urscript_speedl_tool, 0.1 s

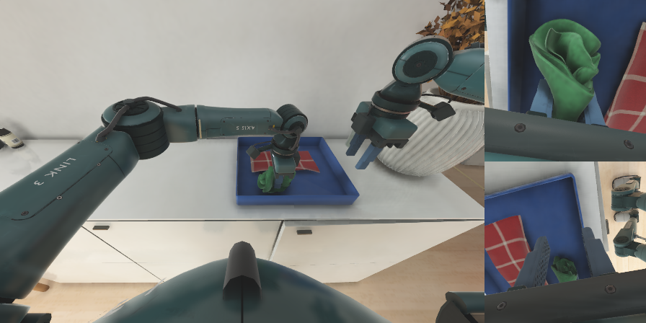R 284 266 300, 0 100 0, 0 0 -100, 39. L 109 392 331, 0 100 0, 1 0 100, 21. Base. Head 0 43. Camera 439, 0 68 73, 100 0 0

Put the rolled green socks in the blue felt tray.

speedl(in_tool([0.000, 0.000, 0.000, 0.00, 0.00, 0.00]), a=5) # right
rq_move(165) # right
speedl(in_tool([0.018, 0.069, 0.065, 0.00, 0.00, 0.00]), a=5) # left
rq_move(209) # left
set_base([0.000, 0.000, 0.00])
set_head([0.00, 0.00])
